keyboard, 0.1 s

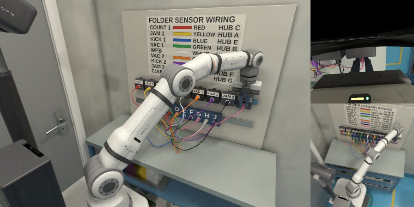R 403 409 825, 5 100 8, 87 0 -50, 13. Base. Camera 671, -1 43 90, 100 3 0

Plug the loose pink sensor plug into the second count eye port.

> z11
